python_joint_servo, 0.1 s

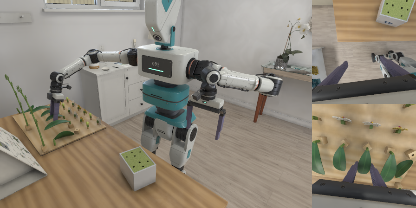R joints 77 76 -92 81 -95 61 -164, 499 -538 72, 26 -4 -97, 14 99 0, 44. L joints 126 94 -111 136 -81 101 -136, 278 361 218, 0 0 -100, 0 -100 0, 128. Torso joints 397. Base. Camera 1023 635 713, -73 -53 -43, -59 81 2
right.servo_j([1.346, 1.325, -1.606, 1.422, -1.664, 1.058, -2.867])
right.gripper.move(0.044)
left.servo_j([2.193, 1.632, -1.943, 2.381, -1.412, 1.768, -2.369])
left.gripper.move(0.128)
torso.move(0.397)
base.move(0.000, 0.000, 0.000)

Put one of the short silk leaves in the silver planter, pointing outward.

right.servo_j([1.353, 1.329, -1.601, 1.427, -1.664, 1.070, -2.867])
right.gripper.move(0.034)
